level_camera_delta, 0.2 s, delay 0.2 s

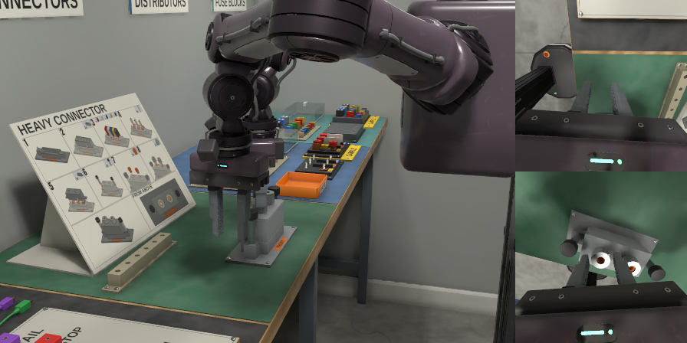R 3 357 1126, 0 100 0, -10 0 99, 38. L -43 333 889, 0 100 0, -93 0 37, 31. Base. Camera 464, 0 26 97, 100 0 0

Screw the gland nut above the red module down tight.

R505462520500500500532 L500500500 B500500500
